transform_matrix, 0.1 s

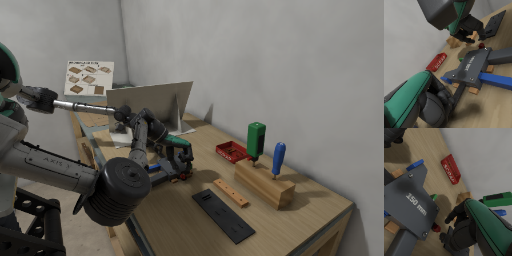R 514 -63 67, 0 -43 -90, 100 -1 1, 11, tips 15 28 125, 16 65 126, 6 44 73, -10 42 63, -22 39 58. L 519 132 42, 21 -16 -96, -76 60 -27, 0, tips 21 -44 80, 18 -42 122, 7 -43 74, -10 -40 66, -23 -38 59. Base. Camera 190 -629 508, 49 77 -40, 84 -53 0
right matrix: 0.014 1.000 0.003 0.514 0.904 -0.011 -0.427 -0.063 -0.427 0.008 -0.904 0.067; gripper: 0.011; thumb: 0.015 0.028 0.125; index: 0.016 0.065 0.126; middle: 0.006 0.044 0.073; ring: -0.010 0.042 0.063; little: -0.022 0.039 0.058
left matrix: -0.620 -0.756 0.211 0.519 -0.785 0.598 -0.164 0.132 -0.003 -0.267 -0.964 0.042; gripper: 0.000; thumb: 0.021 -0.044 0.080; index: 0.018 -0.042 0.122; middle: 0.007 -0.043 0.074; ring: -0.010 -0.040 0.066; little: -0.023 -0.038 0.059
base: 0.000 0.000 0.000

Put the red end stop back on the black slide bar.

right matrix: 0.005 1.000 0.005 0.513 0.837 -0.001 -0.547 -0.061 -0.547 0.006 -0.837 0.064; gripper: 0.017; thumb: 0.015 0.024 0.124; index: 0.015 0.070 0.126; ring: -0.010 0.042 0.064; little: -0.021 0.039 0.059
left matrix: -0.620 -0.756 0.211 0.519 -0.785 0.598 -0.163 0.132 -0.003 -0.267 -0.964 0.041; thumb: 0.021 -0.044 0.081; index: 0.017 -0.043 0.122
